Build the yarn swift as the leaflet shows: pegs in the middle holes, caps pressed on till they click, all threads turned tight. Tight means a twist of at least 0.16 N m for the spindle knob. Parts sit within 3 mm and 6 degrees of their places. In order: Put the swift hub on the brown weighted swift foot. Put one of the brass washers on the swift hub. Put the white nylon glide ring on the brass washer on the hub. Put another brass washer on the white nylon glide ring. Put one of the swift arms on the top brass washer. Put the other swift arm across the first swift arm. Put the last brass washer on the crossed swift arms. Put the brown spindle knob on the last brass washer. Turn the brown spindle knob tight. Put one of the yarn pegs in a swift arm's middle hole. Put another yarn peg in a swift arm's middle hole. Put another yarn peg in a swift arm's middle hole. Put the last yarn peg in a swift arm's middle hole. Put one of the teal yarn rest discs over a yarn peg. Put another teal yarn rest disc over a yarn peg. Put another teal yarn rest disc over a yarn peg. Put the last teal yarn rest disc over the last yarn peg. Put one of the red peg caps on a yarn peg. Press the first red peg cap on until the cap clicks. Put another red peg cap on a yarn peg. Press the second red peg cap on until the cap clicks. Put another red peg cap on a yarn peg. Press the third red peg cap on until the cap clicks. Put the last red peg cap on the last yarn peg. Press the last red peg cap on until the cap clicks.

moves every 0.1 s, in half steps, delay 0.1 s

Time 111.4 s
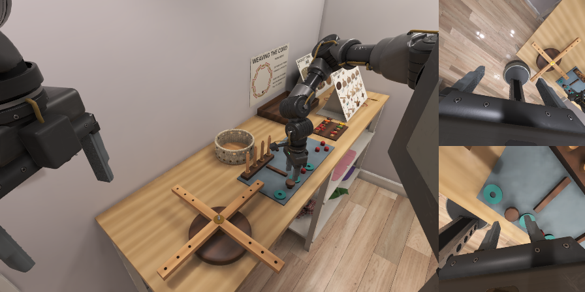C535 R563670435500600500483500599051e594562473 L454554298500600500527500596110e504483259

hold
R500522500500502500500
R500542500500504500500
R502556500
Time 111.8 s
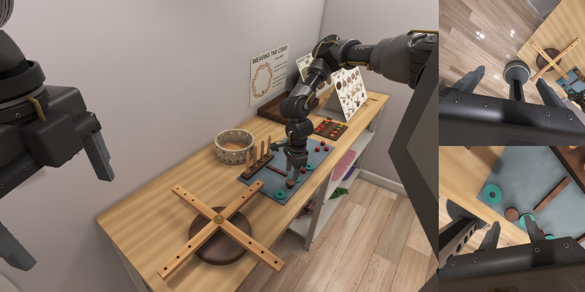C535 R563673435500600500484500599051e593565472 L454554298500600500527500596110e504483259

R502554500500502500500
R502542500
R500526500
R500512500
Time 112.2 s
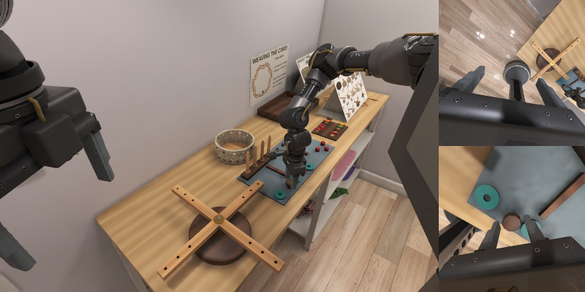C535 R563683435500600500486500599051e591570471 L454554298500600500527500596110e504483259

R500504498
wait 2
R500500500500500500460
R500500500500500500460
R500500500500500500460
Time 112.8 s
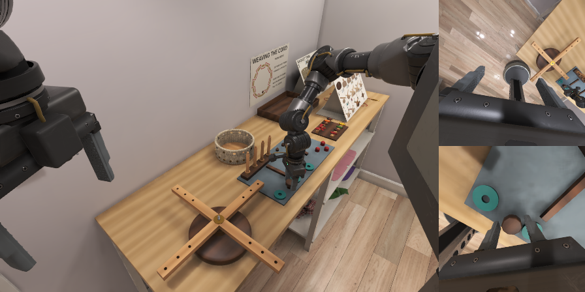C535 R563684435500600500485500599051e591570470 L454554298500600500527500596110e504483259

hold
R500500500500500500461
hold
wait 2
R498480496
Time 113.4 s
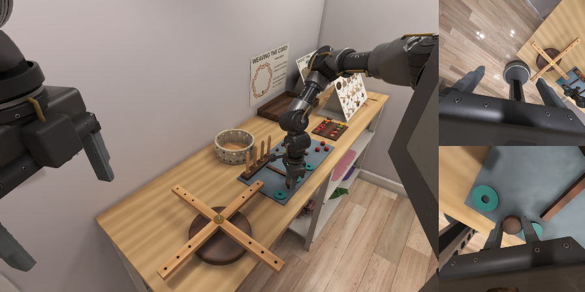C535 R563684435500600500485500599038e591570470 L454554298500600500527500596110e504483259

R495462490500494500500e496476506
R486458473500482500500e476478500
R475470456500472500500
R466476443500464498500
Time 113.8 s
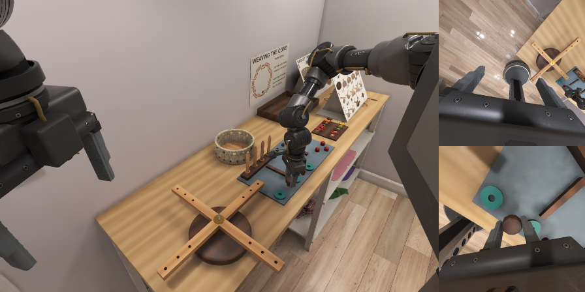C535 R561677432499600500478500597038e587567470 L455554298500600500527500596110e504484259

R462476443500462498500
R460476443500462500500
R458478445500462500500
R456478445500462500500
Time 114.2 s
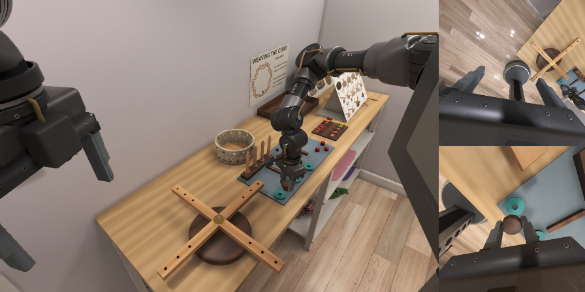C535 R554672420500600500453500588038e574567465 L454554298500600500527500596110e505484259

R450476446500462500500
R444474448500462500500
R441476450500462500500
R435474449500462500500e427480453
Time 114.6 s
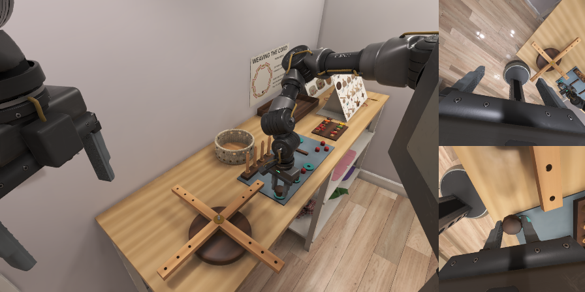C535 R543668409500600500431500572038e559566457 L454554298500600500527500596110e505484259

R433474453500462500500e431478451
R429474455500462500500e434476447
R425474454500462500500
R421474456500462500500
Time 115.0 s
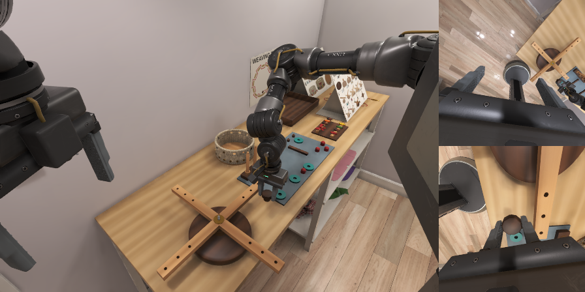C535 R529663399500600500414500550038e546561447 L454554298500600500527500596110e504483259

R417472458500462500500
R413472460500462502500
R409472461500462502500
R410472463500464500500
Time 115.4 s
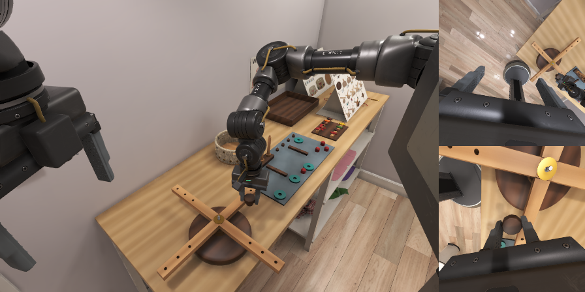C535 R512657391500600500403500525038e535556435 L454554298500600500527500596110e504483259

R412472464500466500500
R432478471500472502500
R451486480500480502500
R476494492
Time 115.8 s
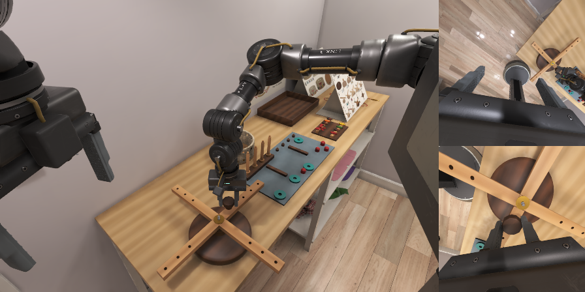C535 R496652384500600500400500503038e529552425 L454554298500600500527500596110e504483259

hold
hold
hold
hold
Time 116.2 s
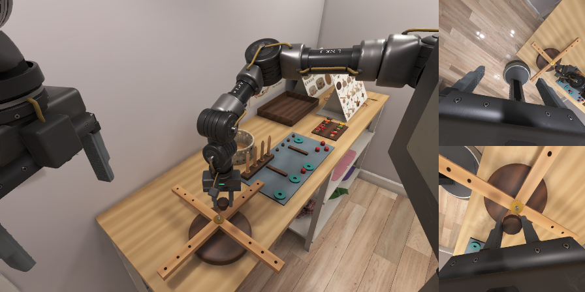C535 R494652383499600500400499501038e528552424 L454554298500600500527500596110e504483259

hold
R490508493
R483516489498500500500
R479520486
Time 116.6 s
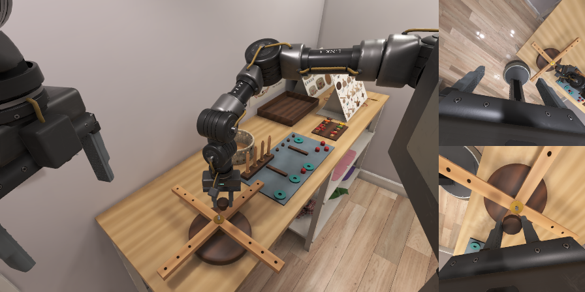C535 R493653382499600499400499501038e527553422 L454554298500600500527500596110e504483259

R483518489498500500500
R488514493
R496512496
R500512500
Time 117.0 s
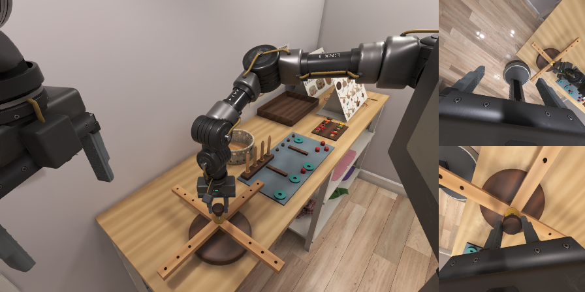C535 R489656380500600498400500501038e526556419 L454554298500600500527500596110e504483259

R502512500
R502510500
R500510500
R500510500
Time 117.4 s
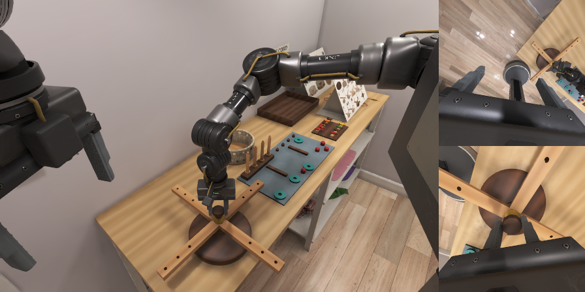C535 R490659380500600498400500501038e526558419 L454554298500600500527500596110e504483259

R500510500
R500508500
R500508500
hold
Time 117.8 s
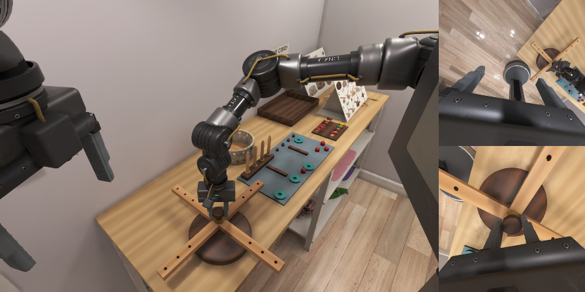C535 R490661381500600498400500501038e526559418 L454554298500600500527500596110e504483259

hold
R500500500498500500500
hold
hold
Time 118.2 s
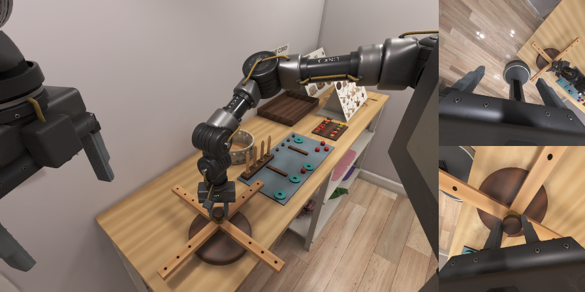C535 R490661381500600498400500501038e527559419 L454554298500600500527500596110e504483259

R500500500500542500500
R500500500500586500500
R500500500500608500500
R500500500500610500500
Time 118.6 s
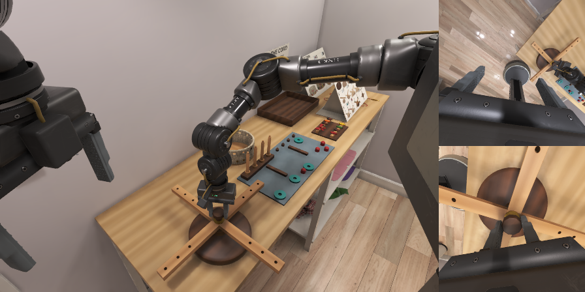C535 R490661381499600498407500538038e528563420 L454554298500600500527500596110e504483259

R500500500500610502500
R500500500500610502500
R500500500500610500500
R500500500500610500500e502514496
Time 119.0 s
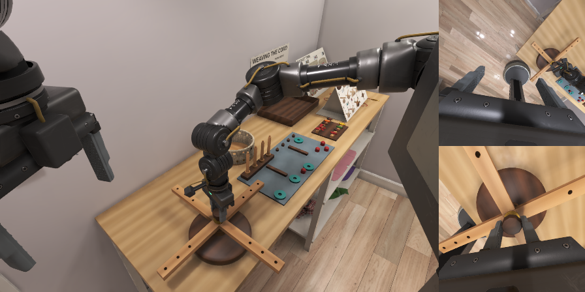C535 R490661381498600499461500592038e530568421 L454554298500600500527500596110e504483259

R500500500500610500500e496500494
R500500500500608500500e494494494
R500500500500608500500e496500494
R500500500500610500500e496500494
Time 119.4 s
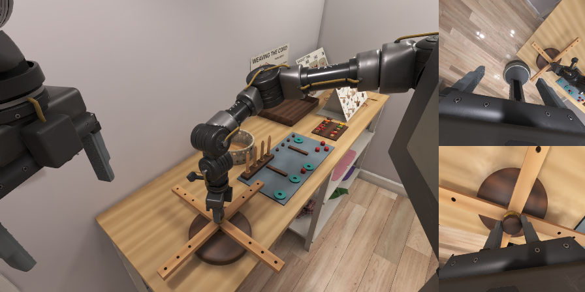C535 R490661381498600501537500593038e529568420 L454554298500600500527500596110e504484259

R500500500500610500500e497502492
R500500500500610500500e495496492
R500500500500610500500e496496494
R500500500500608500500e494494494
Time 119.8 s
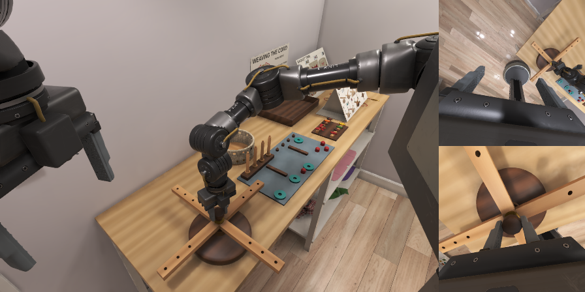C535 R490661381499600502592500540038e529568419 L454554298500600500527500596110e504483259

R500500500500610500500e496496496
R500500500500610500500e498502496
R500500500500610500500e500500498
R500500500500610500500e500504498
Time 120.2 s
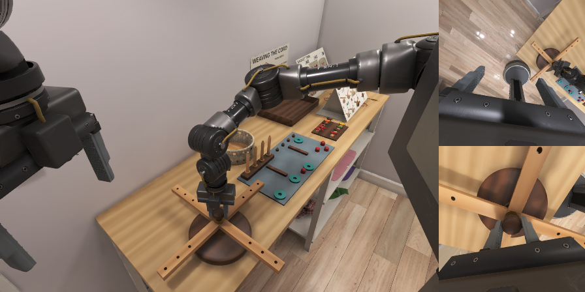C535 R490661381501600502593499464038e528568418 L454554298500600500527500596110e504483259

R500500500500610500500e500502500
R500500500500610500500e500500502
R500500500500610500500e500500502
R500500500500610500500e502502504
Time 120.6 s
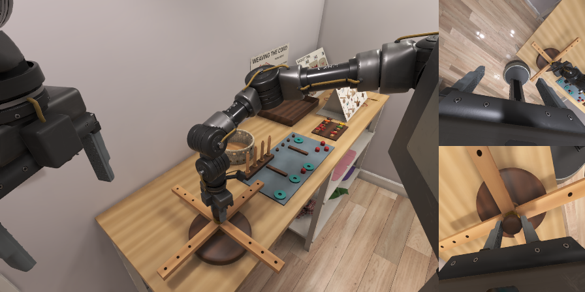C535 R490661381502600501542500409038e528568418 L454554298500600500527500596110e504484259

R500500498500610500500
R500500498500602500500
R500500500500568500500
hold
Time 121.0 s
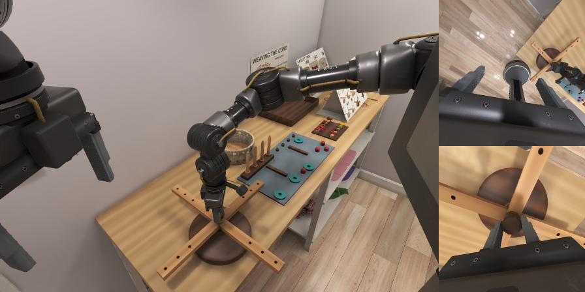C535 R490661381502600499470500405038e530571419 L454554298500600500527500596110e505484259

hold
hold
hold
R500500500500500500510
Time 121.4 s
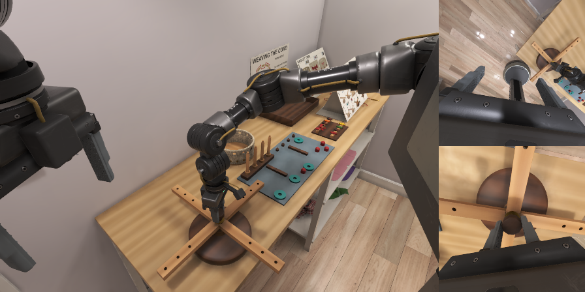C535 R490661381502600499465500406038e530571419 L454554298500600500527500596110e505484259

hold
hold
hold
R500500498500478500500
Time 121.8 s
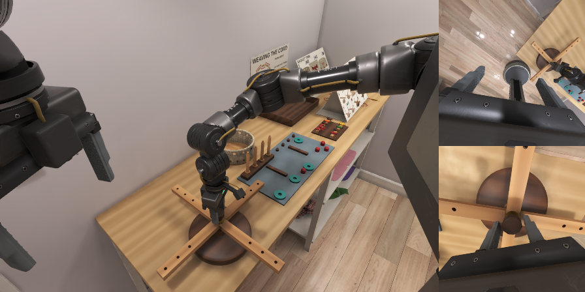C535 R490661381502600499465500406048e530571419 L454554298500600500527500596110e505484259

R502500500500436500500
R502500500500404500500e490476493
R500500500500392500500
R498498500500390500500
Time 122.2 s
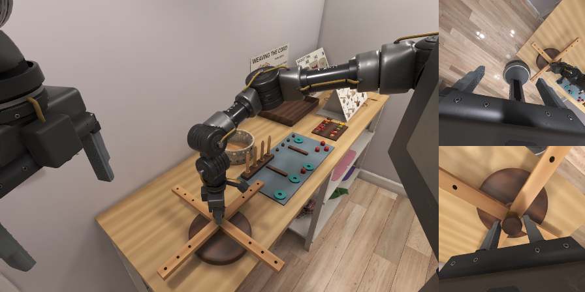C535 R490662381502600500522500402048e528567418 L454554298500600500527500596110e504483259

R500498500500392500500e490474493
R502498502500392500500
R500500502500390500500e489468491
R500500500500392500500
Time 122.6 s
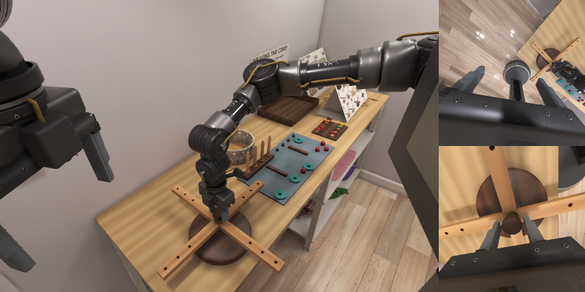C535 R490662381502600502584499445048e526562417 L454554298500600500527500596110e504484259

R500498500500392500500
R500498500500392500500
R498500500500392500500e493470489
R498500500500390500500
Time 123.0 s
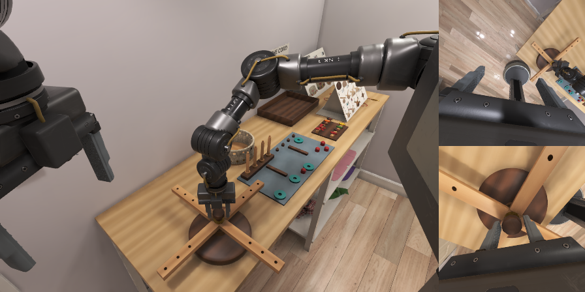C535 R490661381500600502598500519048e525556415 L454554298500600500527500596110e505484259

R500500500500392500500
R502500500500392500500e496482496
R500498500500392500500e500492502
R498498500500392500500e502502506
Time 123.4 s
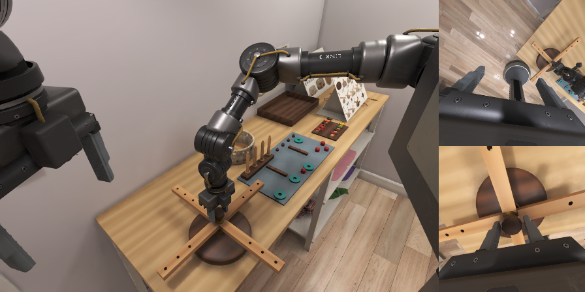C535 R490661381498600502557499582048e524552414 L454554298500600500527500596110e504483258

R500500500500392500500e503504508
R500500500500392500500
R500500500500392500500e502498504
R500500498500390500500e504500506
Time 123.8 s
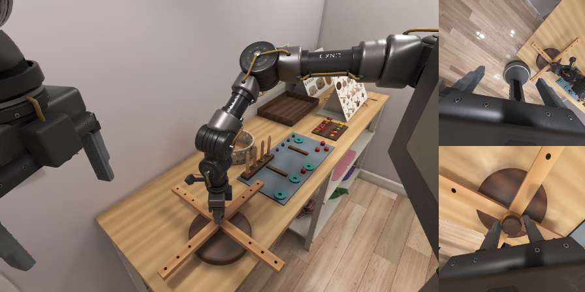C535 R489661381498600500483499599048e524552414 L454554298500600500527500596110e504483259

R502500498500392500500e502504506
R500498498500392500500e502500504
R502500500500392500500e502502504
R500500500500392500500e502500502
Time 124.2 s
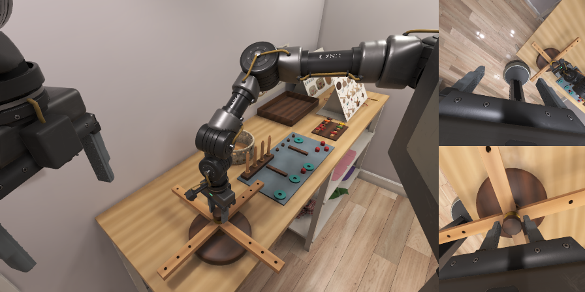C535 R490661381498600499419499559048e524552415 L454554298500600500527500596110e504483259

R502502500500392500500e500502500
R500500498500414498500e502504500
R500498500500456498500
hold
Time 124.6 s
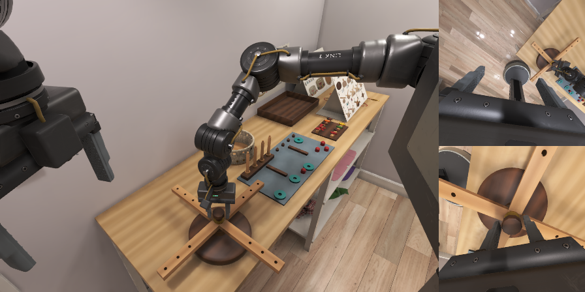C535 R490662380500600498400500505048e524553415 L454554298500600500527500596110e504484259

hold
hold
R500500500500500502460
R500500500500500502460
R500500500500500500460
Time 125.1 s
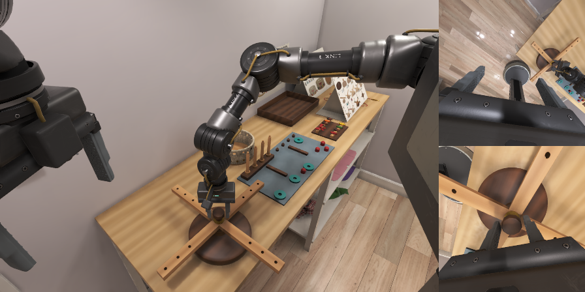C535 R490661381499600498400499505048e524553416 L454554298500600500527500596110e504484259

R500500500500500500460
R500500500500500500490
R500500500500500500490
R500500500500500500490
hold
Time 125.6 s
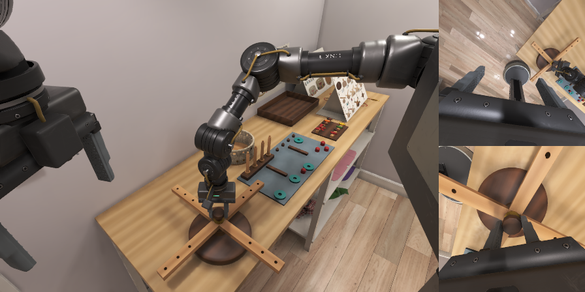C535 R490661381499600498400499505038e524553416 L454554298500600500527500596110e504484259

hold
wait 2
R500500500500546500500
R500500500500592500500
R498500500500614500500
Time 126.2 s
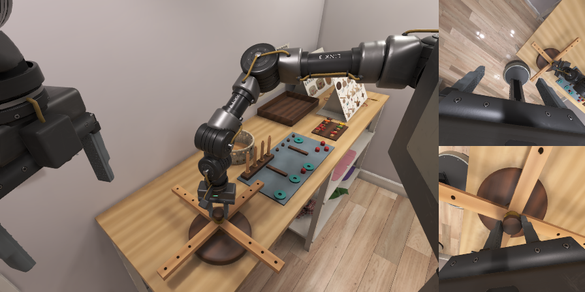C535 R490661381499600498406499535038e525555417 L454554298500600500527500596110e504484259

R498500500498614500500
R500500500498614500500
R500500500500616500500
R500500500500616500500
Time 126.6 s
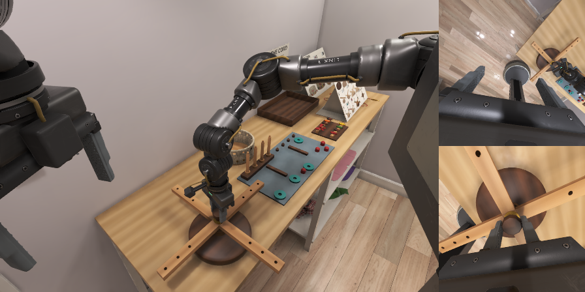C535 R490662381498600500461499592038e527562419 L454554298500600500527500596110e504484259

R500500500500616500500e506520502
R500500500500616502500
R500500500500616502500
R500500500500616500500
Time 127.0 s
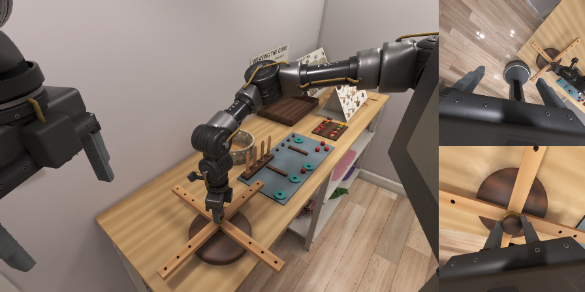C535 R490662381498600502541499591038e528567420 L454554298500600500527500596110e505484259

R500500500500616500500e504516496
R500500500500614500500e498500494
R500500500500616500500e496494494
R500500500500616500500e496494496
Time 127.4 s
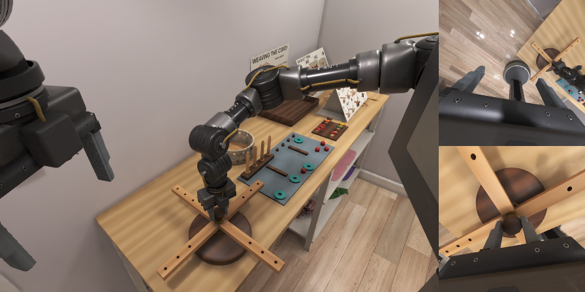C535 R490662381500600502595499532038e528568418 L454554298500600500527500596110e504483259

R500500500500616500500e500502498
R500500500500616502500e498498498
R500500500500616502500
R500500500500616500500e500500500
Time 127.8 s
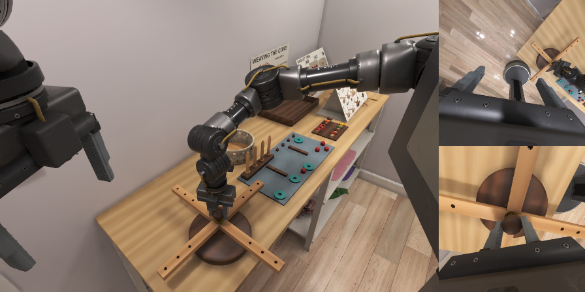C535 R490662381502600502588499452038e528568418 L454554298500600500527500596110e504483259

R500500500500614500500e500498502
R500500500502614500500e502498502
R500500500500616500500e502502504
R500500500500616500500e502500504
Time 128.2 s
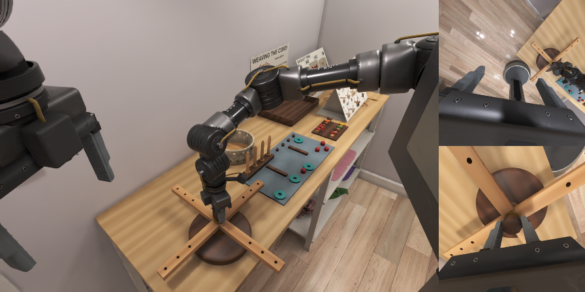C535 R490662381503600500525499403038e528568418 L454554298500600500527500596110e504484259

R500500498502608500500
R500500500502570500500
R500500500500528500500
hold
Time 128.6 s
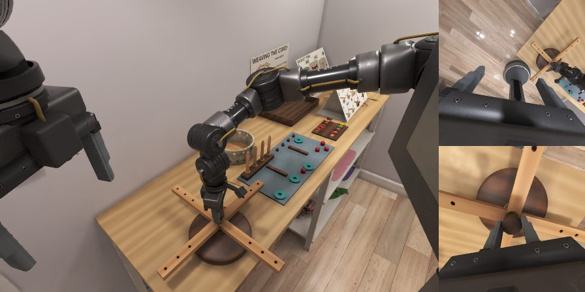C535 R490662381502600498474499403038e529570419 L454554298500600500527500596110e504483259

hold
R500500500502500500510
hold
hold
hold
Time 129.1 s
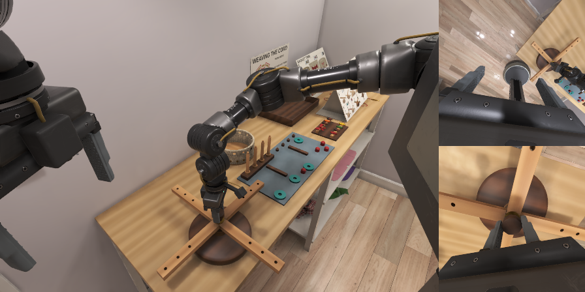C535 R490662381502600499473500404045e529570419 L454554298500600500527500596110e504483259

hold
hold
R502500500500476500500
R502500500500436500500
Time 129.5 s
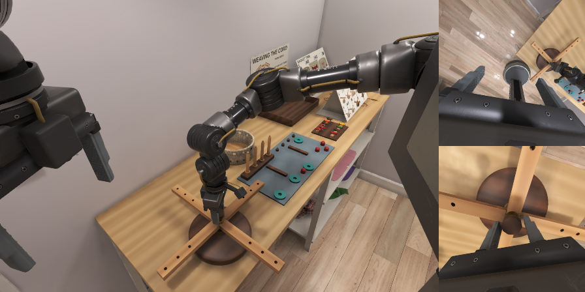C535 R490662381502600499475500403048e529570419 L454554298500600500527500596110e504483259

R500500500500406500500e490476493
R500500500500394500500
R500498500500390500500
R500500500500390500500e489470491
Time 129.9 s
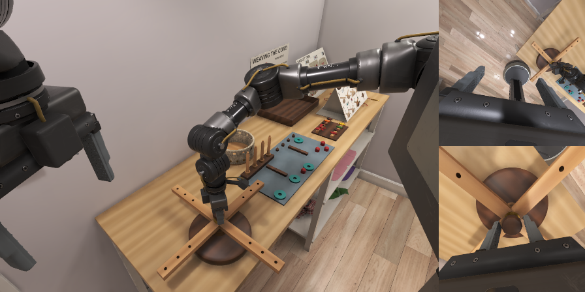C535 R490662381502600501539500408048e527565417 L454554298500600500527500596110e504483259

R500500502500392500500
R500500500500392498500
R500498500500390500500
R500498500500392500500e491468489
